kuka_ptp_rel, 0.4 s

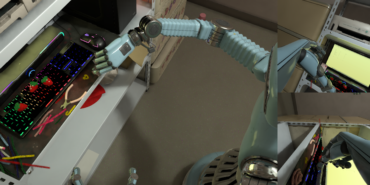R joints 79 52 -40 85 98 -39 -81, 745 -7 76, 78 10 -61, -5 99 10, 9, tips 17 65 127, 16 112 127, 6 69 81, -9 63 72, -20 60 63. L joints -16 58 72 144 66 -44 89, 463 347 253, 64 -69 -33, -76 -55 -34, 108, tips 16 -23 126, 25 -155 127, 7 -155 127, -11 -156 122, -28 -156 103. Torso joints 172. Camera 338 420 835, 24 -45 -86, -88 -48 0

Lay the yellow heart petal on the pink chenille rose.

R: PTP_REL {A1 1.56, A2 -1.36, A3 -0.76, A4 -2.27, A5 -0.15, A6 -2.73, A7 -5.75}
R: GRIP(6.9)
